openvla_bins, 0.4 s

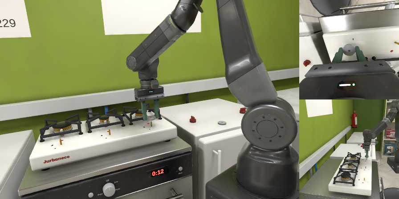R 5 68 804, 7 97 23, -93 14 -33, 40. Base. Camera 1215, -7 -97 -23

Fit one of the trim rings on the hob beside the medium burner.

129 128 129 128 128 128 1 128 128 128
